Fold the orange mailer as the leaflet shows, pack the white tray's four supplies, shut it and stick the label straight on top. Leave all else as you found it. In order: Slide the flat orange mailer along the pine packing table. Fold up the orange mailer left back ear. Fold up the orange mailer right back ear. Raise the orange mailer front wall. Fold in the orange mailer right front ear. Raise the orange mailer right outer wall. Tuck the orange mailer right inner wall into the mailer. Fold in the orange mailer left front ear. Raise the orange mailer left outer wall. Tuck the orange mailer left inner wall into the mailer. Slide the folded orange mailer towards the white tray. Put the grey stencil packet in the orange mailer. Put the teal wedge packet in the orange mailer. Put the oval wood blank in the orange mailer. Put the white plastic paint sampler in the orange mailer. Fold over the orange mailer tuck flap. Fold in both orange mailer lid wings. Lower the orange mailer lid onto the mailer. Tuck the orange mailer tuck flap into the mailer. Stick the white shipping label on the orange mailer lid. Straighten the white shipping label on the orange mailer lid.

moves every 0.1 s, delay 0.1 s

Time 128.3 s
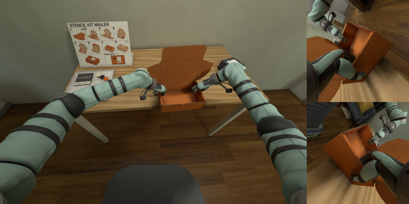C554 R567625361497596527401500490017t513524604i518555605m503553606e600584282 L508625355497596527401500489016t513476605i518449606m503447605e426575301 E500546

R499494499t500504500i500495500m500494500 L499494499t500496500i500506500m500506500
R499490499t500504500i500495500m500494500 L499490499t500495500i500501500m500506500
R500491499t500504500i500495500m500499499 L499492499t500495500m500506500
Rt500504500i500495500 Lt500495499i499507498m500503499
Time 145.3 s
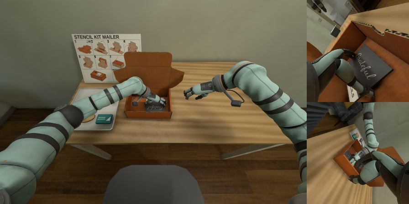C554 R544596327494596526401492507030t513518604i518561605m503561605e617579267 L501636342501600505400501501081t513521597i518399597m503399598e422585295 E500546

Lt499504497i500496497m500496497
Lt500504497m500498498
Lt501503497m500498498
Lt501502499
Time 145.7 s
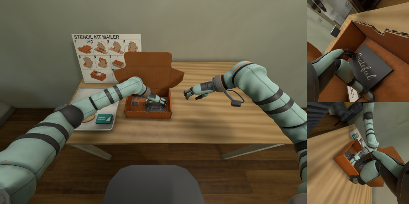C554 R544596327494596526401492507030t513518604i518561605m503561605e617579267 L501636342501600505400501501081t513527593i518395594m503395595e422585295 E500546

hold
Lm500499500
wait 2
L499484499
L499459498
L499442496
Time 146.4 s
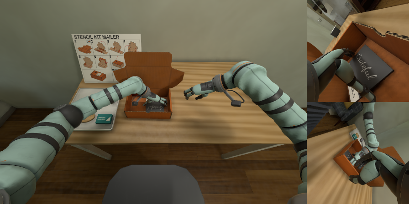C554 R544596327494596526401492507030t513518604i518561605m503561605e617579267 L501631341501600505400501500081t513527593i518395594m503394595e420581297 E500546

L499438495
L499452496
L500476498
hold
